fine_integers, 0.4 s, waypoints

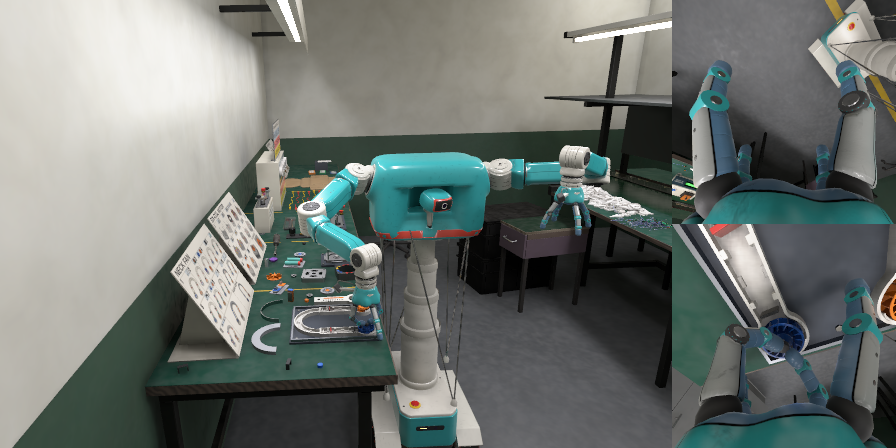R 546 -290 834, 0 0 -100, -39 92 0, 8, tips 0 -10 110, 80 0 120, 0 11 112, -81 0 120. L 394 359 1071, 0 0 -100, 0 -100 0, 126, tips 0 73 123, 73 0 123, 0 -73 123, -73 0 123. Base. Camera 1738 -414 1516, -95 3 -30, 4 100 -2
54642,-29032,83356,6219,-30772,-23,786,0,-1003,11036,7967,0,12008,0,1123,11159,-8127,0,11955,39421,35934,107143,-31415,-16,33,12610,0,7268,12314,7276,0,12310,0,-7277,12310,-7277,0,12310,0,0,0

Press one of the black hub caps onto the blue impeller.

54729,-29083,82908,6234,-30804,-11,0,0,-640,10739,8024,0,11976,0,502,10784,-8119,0,11962,39347,35925,107174,-31414,-16,18,12610,0,7273,12311,7280,0,12308,0,-7278,12309,-7279,0,12308,-64,0,0
